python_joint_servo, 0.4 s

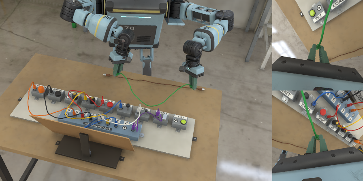R joints 142 18 -111 96 102 -86 39, 514 -98 189, 16 -22 -96, 52 -81 27, 13. L joints 134 45 -107 93 88 -83 -12, 587 294 178, 24 14 -96, -82 -49 -28, 13. Torso joints 426. Base. Camera 1686 -51 1234, -71 4 -71, 1 100 4
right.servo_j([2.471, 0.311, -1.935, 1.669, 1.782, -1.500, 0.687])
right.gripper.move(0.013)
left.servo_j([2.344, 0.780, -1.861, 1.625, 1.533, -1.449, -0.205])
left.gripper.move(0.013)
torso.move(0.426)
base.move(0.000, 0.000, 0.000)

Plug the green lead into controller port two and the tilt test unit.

right.servo_j([2.434, 0.286, -1.958, 1.573, 1.570, -1.258, 0.983])
right.gripper.move(0.000)
left.servo_j([2.247, 0.808, -1.772, 1.586, 1.519, -1.184, 0.067])
left.gripper.move(0.000)
